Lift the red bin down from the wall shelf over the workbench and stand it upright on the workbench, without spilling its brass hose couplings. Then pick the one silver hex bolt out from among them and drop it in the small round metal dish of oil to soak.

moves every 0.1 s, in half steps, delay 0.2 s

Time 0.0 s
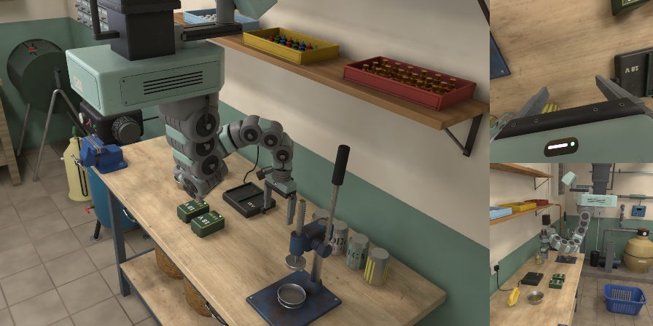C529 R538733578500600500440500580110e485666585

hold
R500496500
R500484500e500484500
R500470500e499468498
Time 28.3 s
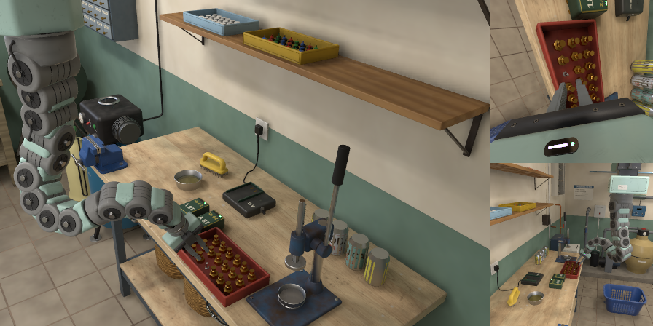C529 R476733525537589528571453553024e396685500

R506502513480500529500e598468495
R506502513483498525500e589466495
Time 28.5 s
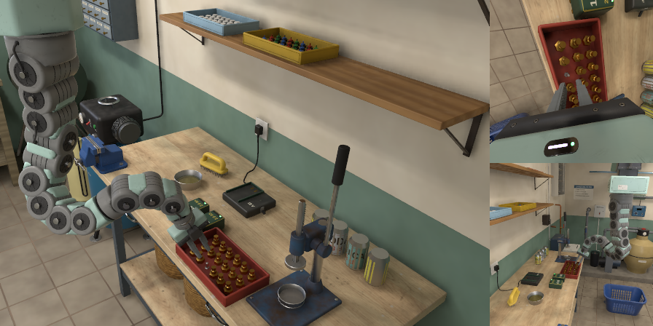C529 R476733526528594521575465556024e405682498

R506498510486498519500e576462490
R502498506490500514500e554468492
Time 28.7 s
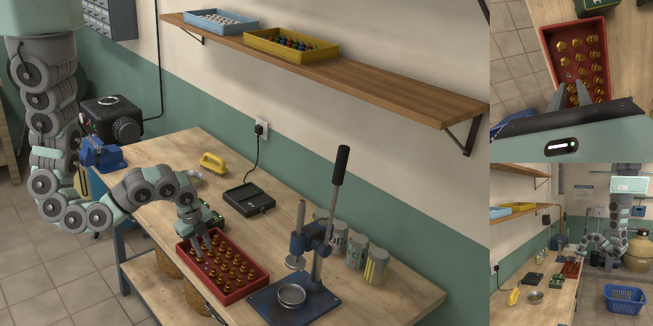C529 R477734528518597514578477558024e416678497

R499500503494502509500
R502498503498500504500e516490499
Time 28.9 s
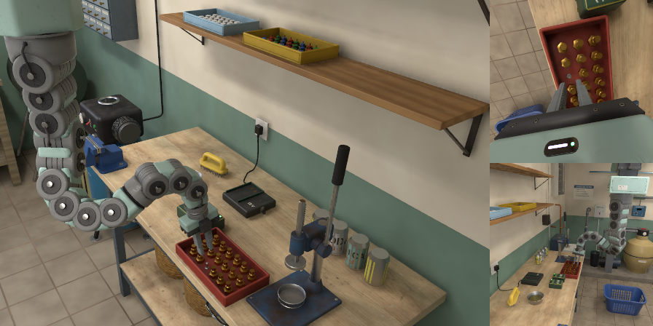C529 R478733529511599509579485560024e424674496

hold
R500500500
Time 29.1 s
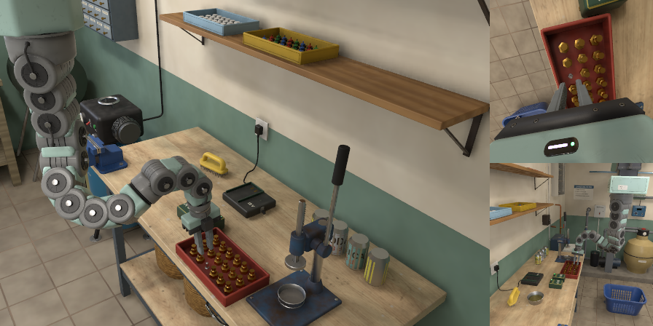C529 R478733529508599506580490559024e427672496

hold
hold
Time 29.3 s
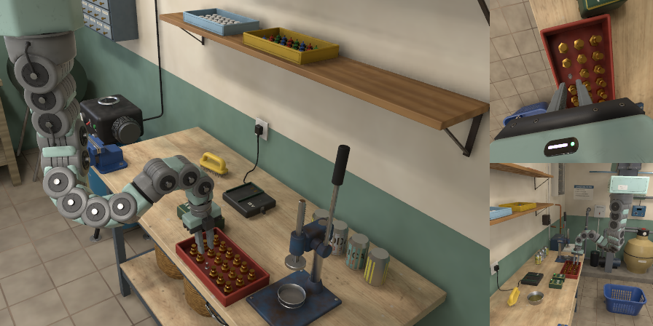C529 R478733530508600506580490560024e429672496

hold
R500510500
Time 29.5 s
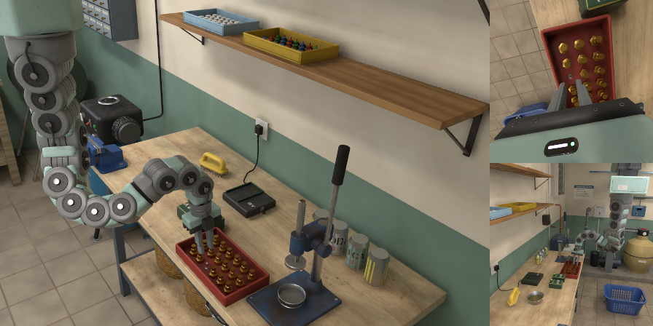C529 R478733530508600506580490560024e428672496

R499522503e499498491
R499540506e502492485
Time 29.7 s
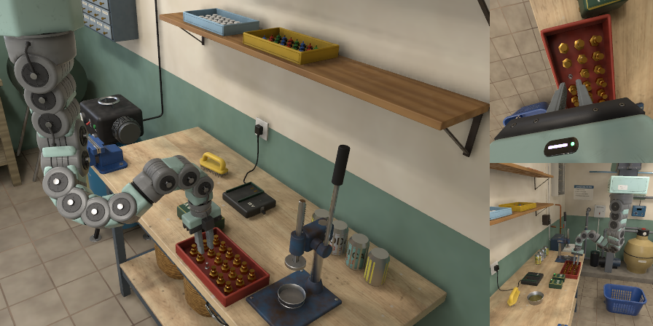C529 R478733530508600506580490560024e428672496

R500552507e502492485
R500554504e500502493
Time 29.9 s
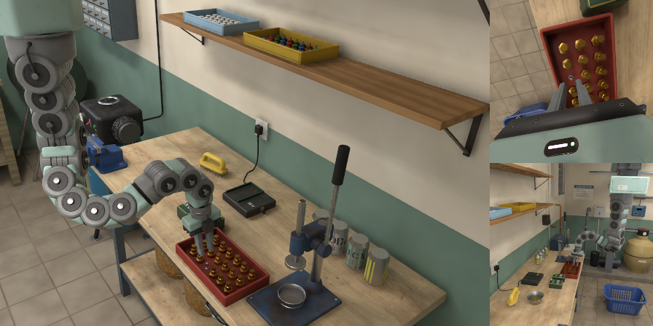C529 R478737530507600506580491560024e428672495

R503548505
R504538502
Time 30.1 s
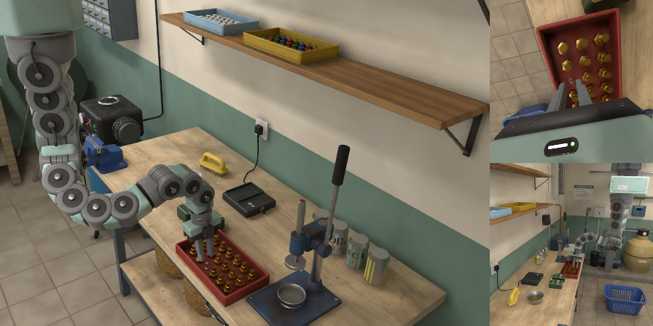C529 R478743531507600506580491560024e429671494

R501526502
R500514500
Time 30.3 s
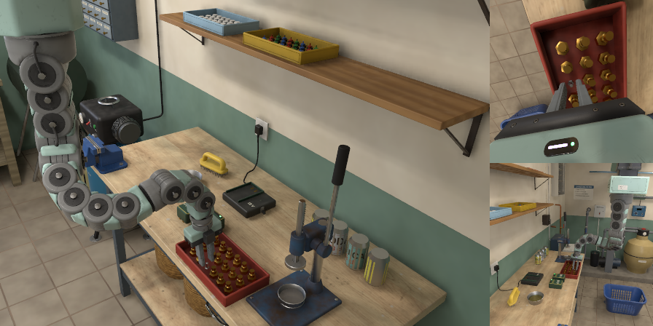C529 R478748531507600506580491560024e429672494

hold
hold
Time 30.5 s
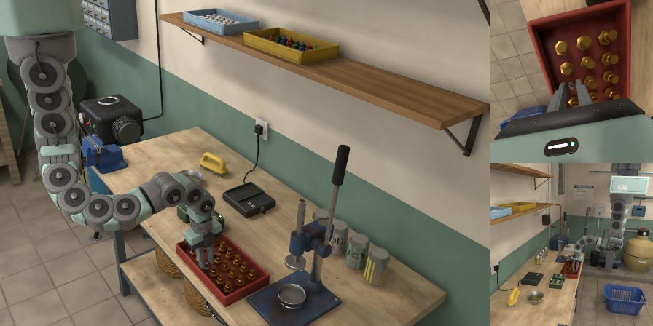C529 R478750531507600506580491560024e429674495

hold
R502500499500500500476
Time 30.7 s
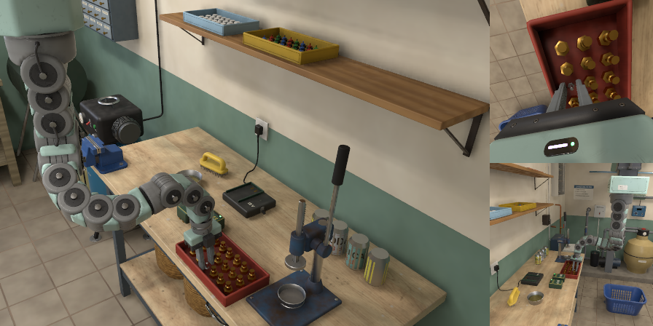C529 R478751531507600506580491560024e428674495

hold
R500500500
hold
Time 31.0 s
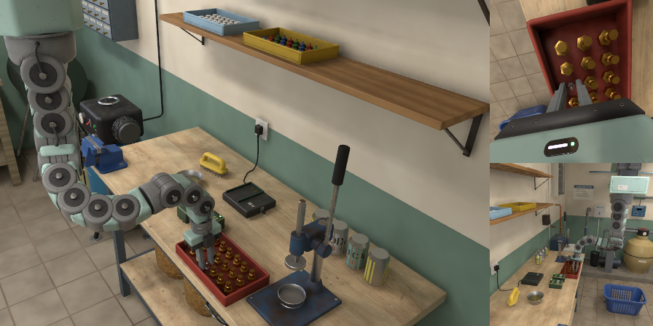C529 R478751531508600506580490560024e428674495

hold
hold
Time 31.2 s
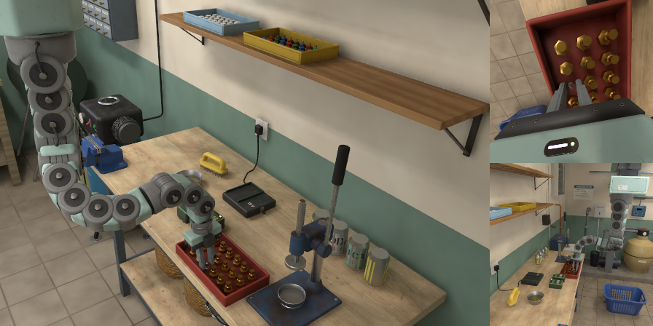C529 R478751531508600506580490560019e428674495

hold
hold
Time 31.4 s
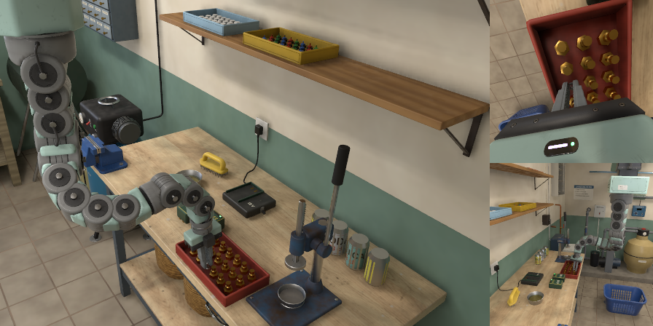C529 R478751531508600506580490560011e428674495

R500496500
R500488500
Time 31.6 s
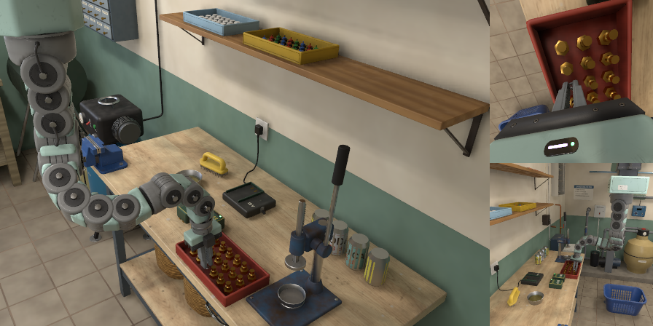C529 R478751531507600506580490560010e428674495

R499470498
R497450499e510464482
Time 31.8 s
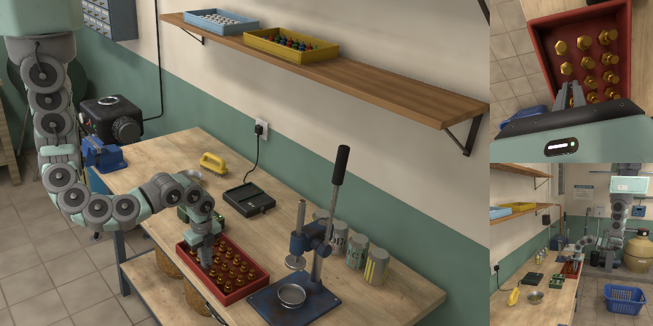C529 R478750531508600506580490560010e428674495

R496432500e517450478
R496418505e523442481
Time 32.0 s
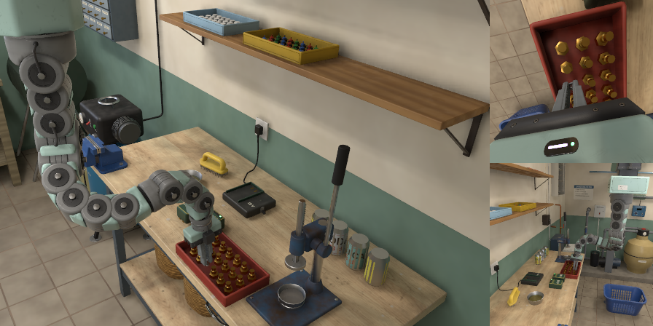C529 R478747531508600506580490560010e428673494

R496418509e528442485
R499426510e525456491
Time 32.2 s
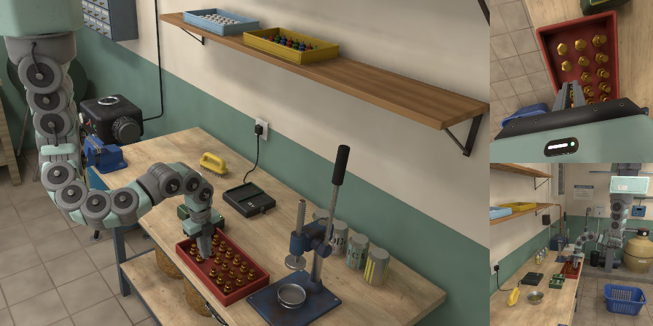C529 R478740531509599506579490560010e430667491

R495444508e519472497
R497462507e515476498
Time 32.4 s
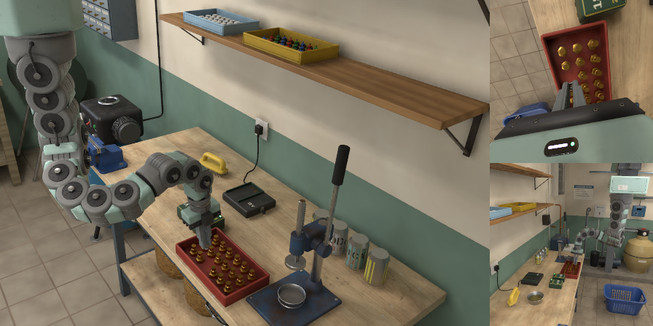C529 R477729532509599506580490560010e432661490

R502480503e512482497
R500494500
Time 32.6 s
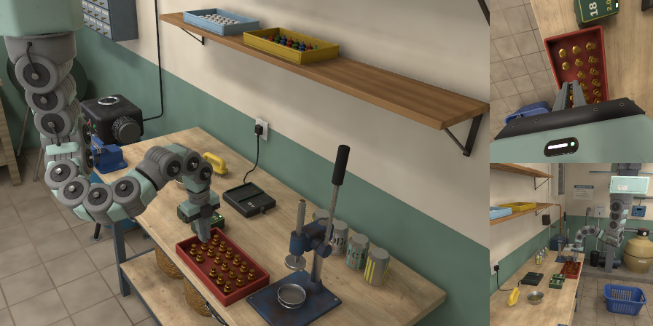C529 R477723533508599506579490560010e434658489

hold
hold
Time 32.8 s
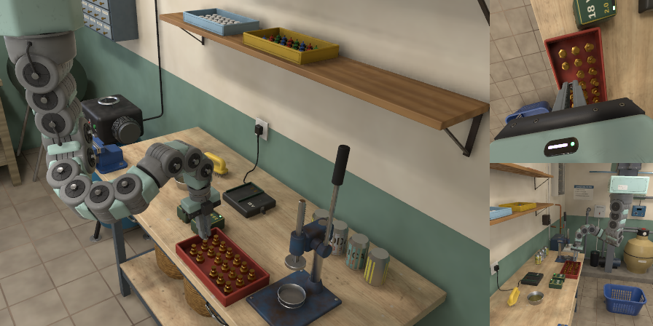C529 R477722533508600506580490560010e435656489

hold
B500501502
B499503510
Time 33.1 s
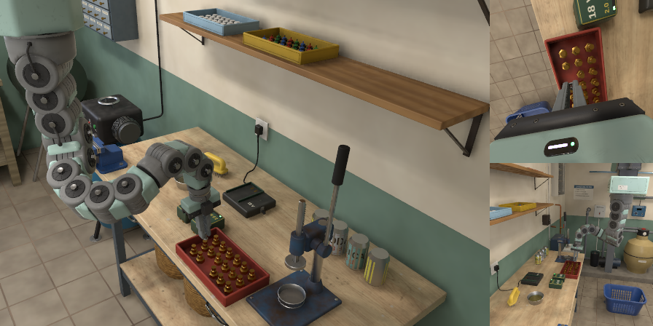C529 R477722533508600506580490560010e435656489

B497505520
B496508531
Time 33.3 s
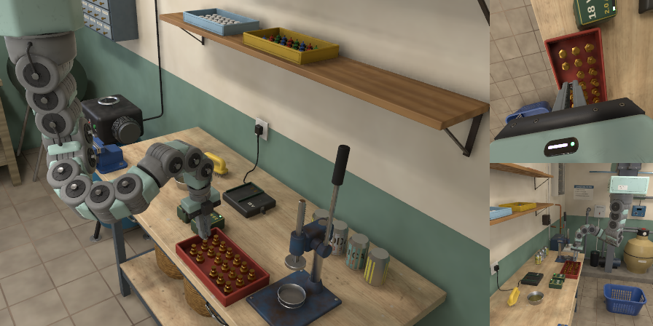C529 R477722534507600506579490560010e435656489

B495512540
R501498502 B493514549
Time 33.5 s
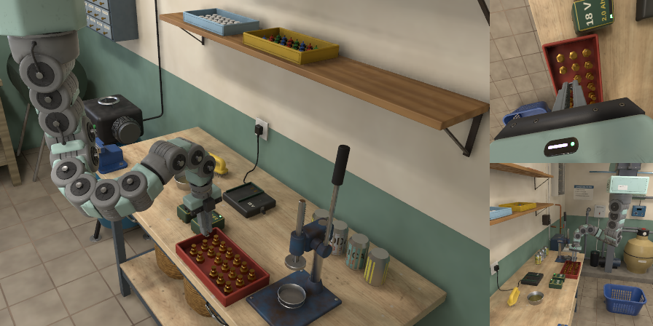C529 R478722539507600506577490563009e437656492

B492516557
B491518563
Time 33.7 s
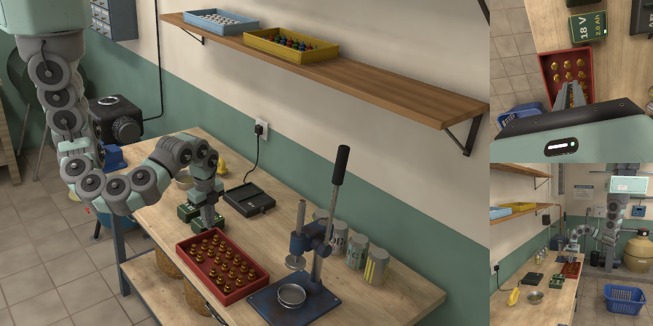C529 R480722550507600507572490568009e442656499

B491519568
B490520573
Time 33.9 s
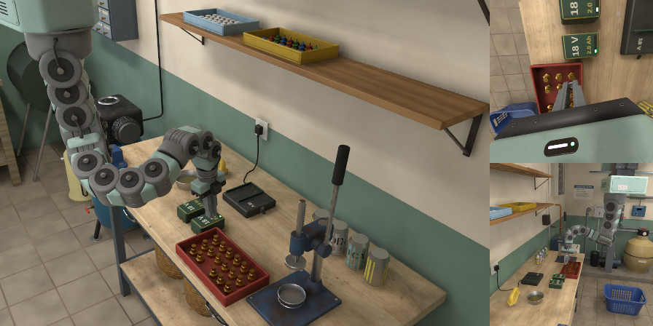C529 R480722564506600507566490575009e447656509

B489521576
B489521577
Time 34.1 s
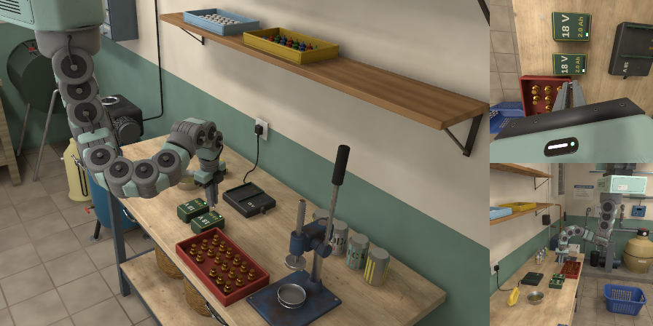C529 R480722581505600508557491581009e453656522

B489521577
B489521575
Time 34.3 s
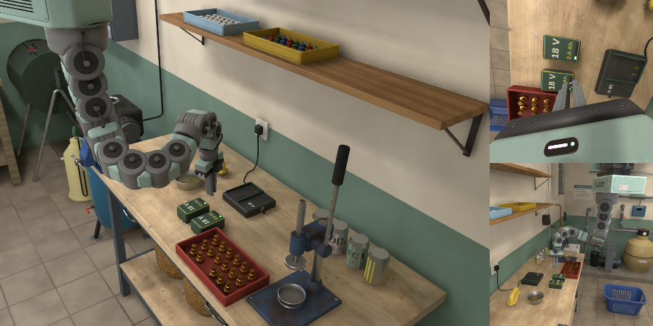C529 R477722599504600508547491588009e457656538

B490520572
B491518567
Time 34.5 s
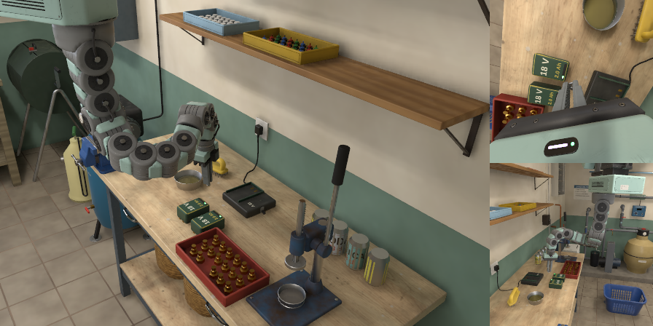C529 R472722617503600509536491593009e460656554

B492517561
B493515554
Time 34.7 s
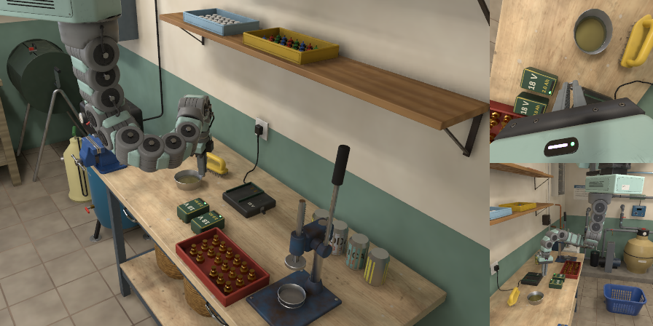C529 R465722633502600509526491596009e460656569

B494513547
B495510538
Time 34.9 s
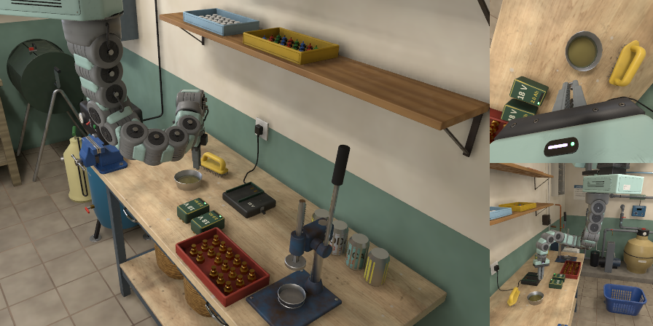C529 R459722645502600509517491598009e459656582

B496508528
B498505517
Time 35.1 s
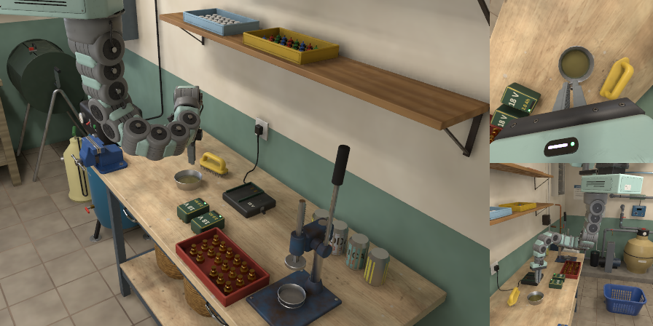C529 R453722654501600509510491599009e458656592

B499502507
hold
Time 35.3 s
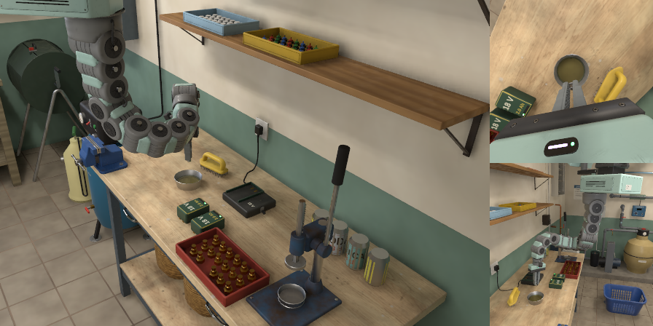C529 R449722659501600509506491599009e456656598

hold
hold
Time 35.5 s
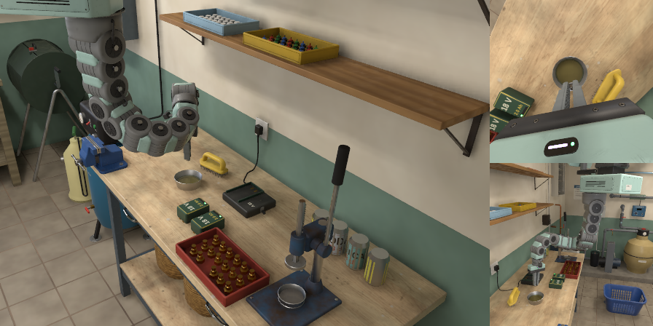C529 R449722660500600509505491599009e456656599

hold
R500508500
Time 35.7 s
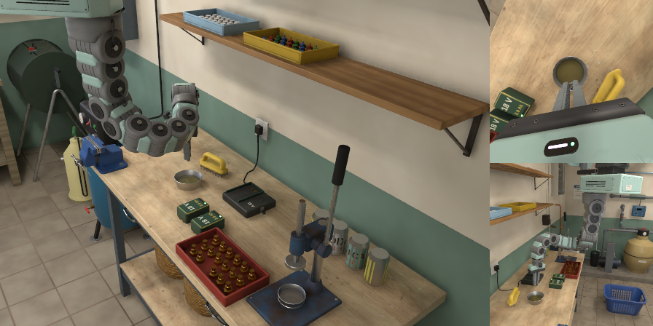C529 R449722659500600510505490599010e456656599

R498518501
R498532504
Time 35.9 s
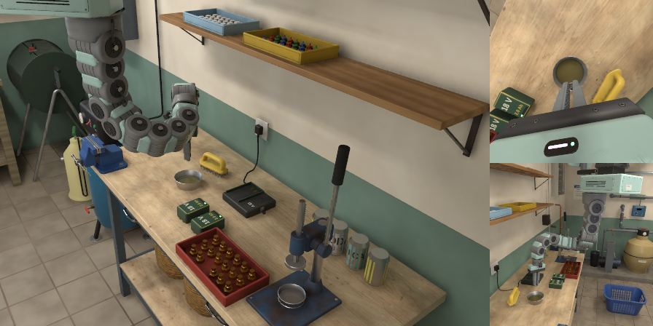C529 R449722659500600510505490599010e456656599

R499546506
R499560506e479538497
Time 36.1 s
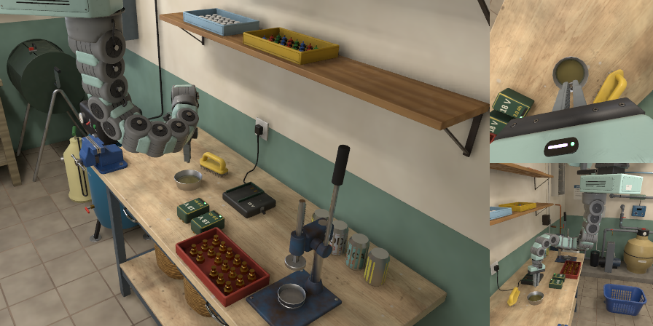C529 R449725660500600509506491599009e456657599

R496566505e475546497
R497564502
